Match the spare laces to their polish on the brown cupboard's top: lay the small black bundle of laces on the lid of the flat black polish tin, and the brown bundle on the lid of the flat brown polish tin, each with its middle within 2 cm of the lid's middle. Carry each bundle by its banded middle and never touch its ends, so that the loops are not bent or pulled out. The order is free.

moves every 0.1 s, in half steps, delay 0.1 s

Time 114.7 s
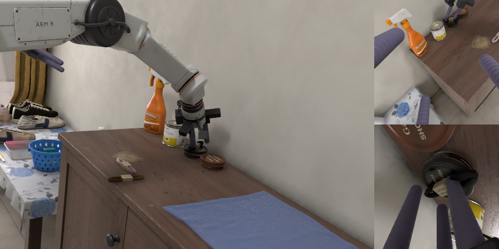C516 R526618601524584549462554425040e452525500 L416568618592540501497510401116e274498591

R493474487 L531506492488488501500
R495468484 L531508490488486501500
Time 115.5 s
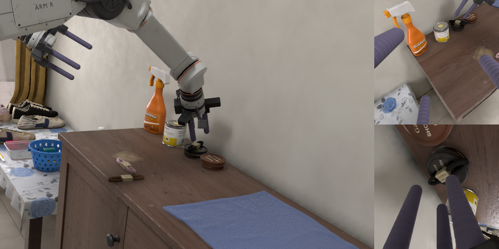C516 R523607595525584549463555425045e451504495 L429572614590542510514493401116e278520601

R487438423 L549516459480476503500
R490444411500500502505 L547516453478474503489
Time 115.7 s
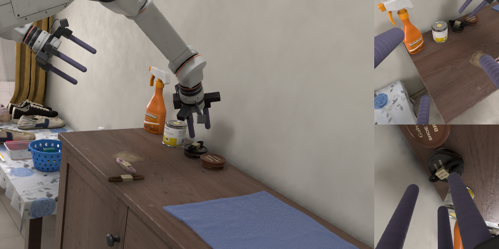C516 R521600588525584549463555425051e451493490 L434574611589544514522485404111e282532606

R496452406 L544516447476472502500e568604529
R501458400500500502506 L540516445476472502492e578586525
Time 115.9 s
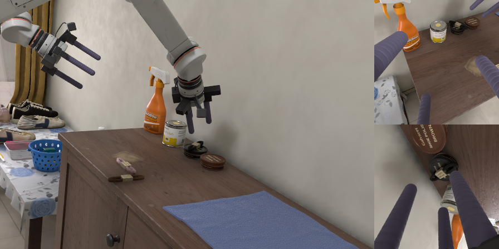C516 R521594578525583549463555425056e451484482 L440576605587547518532477408103e289544609

R507464396 L538516440476472502500e587568524
R513468395498500502506 L534518436476472502492e593558520
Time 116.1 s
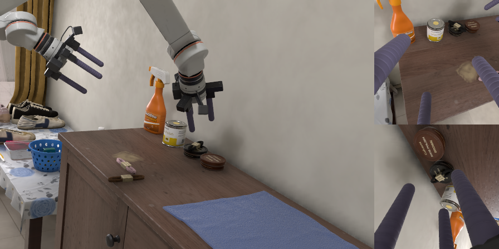C516 R521590567525583549462555426062e453477473 L444578599584549523541469415095e298551611

R519474395 L530516434476472502500e595554514
R523478393498500502505 L526516434476472502491
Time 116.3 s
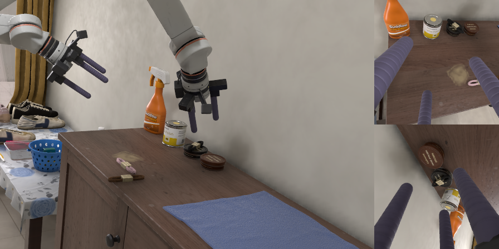C516 R523587556525584549462555425068e454472465 L448580592581552526550461423087e309557613

R527480394 L524518433476472502500
R529482394500500500506 L525520431476472502492
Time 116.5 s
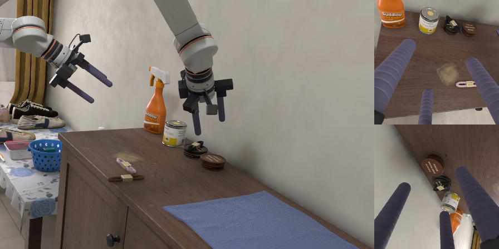C516 R526584544525584549462554425073e456469455 L451582585578556529558454433078e320563613

R531486394 L523518431476472504500
R533488396500500502504 L519518429476472504492
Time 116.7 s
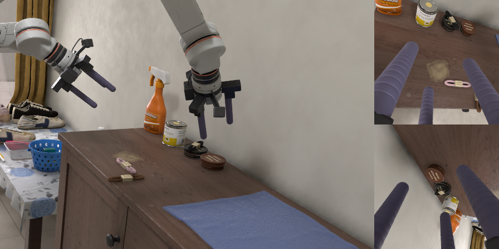C516 R529583533525584549462555425079e458467446 L454585578574559532565449444070e331567612

R534490406 L517520429476472502500
R529490420 L517520429476472502492
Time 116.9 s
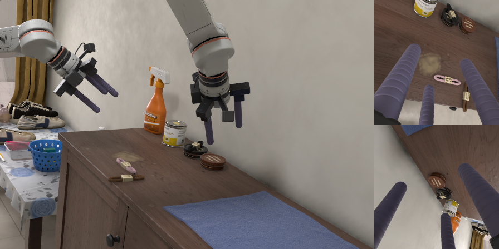C516 R533581522524584549462555425083e460466437 L456587570570563534571445456061e342570610

R522492437498500500500 L515520431476472504500e594524468
R517494453 L513522431474474504492
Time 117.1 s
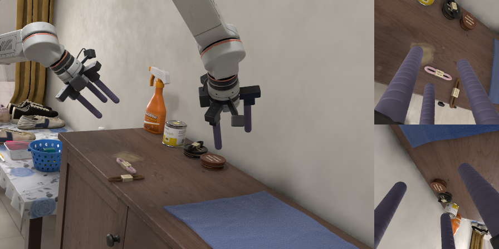C516 R536581514524584549462555425083e460466432 L458589562566567535575442470053e353572607

R510496473 L513524431474474502500
R503498490500500500503 L513524431476472502500
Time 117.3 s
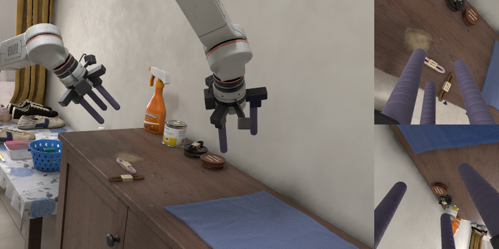C516 R538580509524584549462554425083e461466430 L460592554561571534579440484045e362574603

L511528431476472502500
R496498500 L511528431474474502500
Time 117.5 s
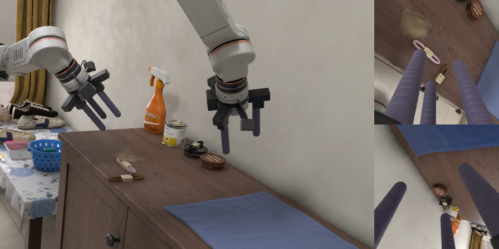C516 R539580509524584549462554425083e461467429 L462595546557575534580440498045e370576598

L513532433474474502500
L512536437474474502500
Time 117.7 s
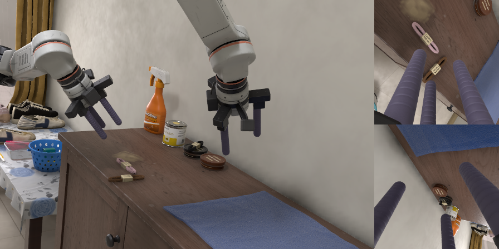C516 R539580509524584549462554425086e461467429 L463599539553579531580441512045e376579592

L512542447476476502500
L513542463480480503500
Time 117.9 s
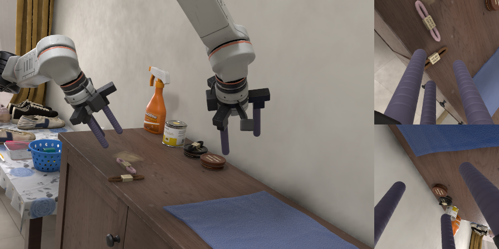C516 R539580509524584549462554425086e461466430 L465603532549582529579444526045e379583587

L511536479484484501500
L507528492488488499500
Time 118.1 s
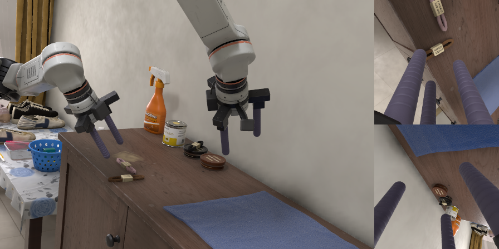C516 R539580509524584549462554425086e461466430 L467608528546585526577447536045e379587583

L502518498494492500500
hold
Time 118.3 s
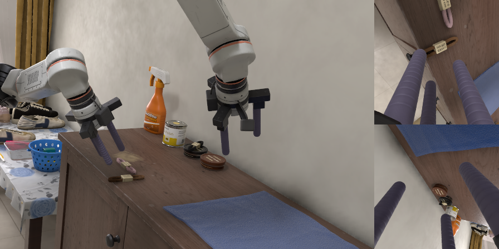C516 R539580509524584549462554425086e461467430 L468611528545586525575449541045e379589582

hold
hold
